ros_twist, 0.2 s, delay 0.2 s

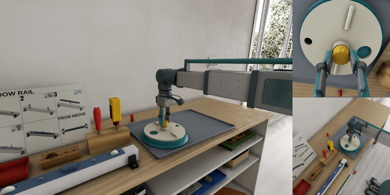R 747 11 88, 0 0 -100, -23 97 0, 36. Base. Camera 191 469 397, 82 -52 -25, -54 -84 -1

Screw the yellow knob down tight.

twist: {linear: {x: 0.002, y: -0.001, z: 0.000}, angular: {x: 0.00, y: 0.00, z: -2.28}}
gripper: {position: 0.000}
cmd_vel: {linear: {x: 0.000, y: 0.000}, angular: {z: 0.00}}
